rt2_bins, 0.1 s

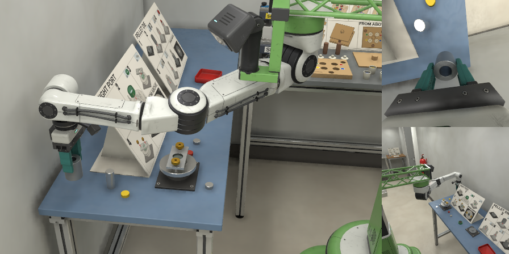R 914 276 108, 0 0 -100, 0 100 0, 49. Base. Camera 386 1272 886, 16 -84 -52, -98 -19 0

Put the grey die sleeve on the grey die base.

0 118 125 143 128 128 128 149 128 128 128
